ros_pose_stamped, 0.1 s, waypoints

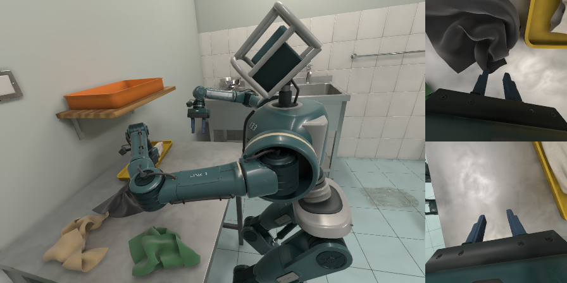R 448 -275 936, 1 43 -90, 100 0 1, 46. L 530 85 876, 0 0 -100, -7 -100 0, 32. Base. Camera 64 645 1330, 29 -86 -42, -96 -27 -10
right_pose: {position: {x: 0.4478, y: -0.2747, z: 0.9362}, orientation: {x: -0.691, y: -0.688, z: -0.159, w: 0.154}}
right_gripper: {position: 0.0457}
left_pose: {position: {x: 0.5299, y: 0.0853, z: 0.8765}, orientation: {x: -0.999, y: 0.034, z: 0.001, w: 0.000}}
left_gripper: {position: 0.0320}
base: {forward: 0.0000, left: 0.0000, turn_left: 0.000}

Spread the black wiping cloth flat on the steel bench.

right_pose: {position: {x: 0.4484, y: -0.2744, z: 0.9360}, orientation: {x: -0.690, y: -0.690, z: -0.160, w: 0.151}}
left_pose: {position: {x: 0.5223, y: 0.1026, z: 0.8850}, orientation: {x: -0.987, y: 0.163, z: 0.001, w: 0.000}}
base: {forward: -0.0001, left: 0.0003, turn_left: 0.000}
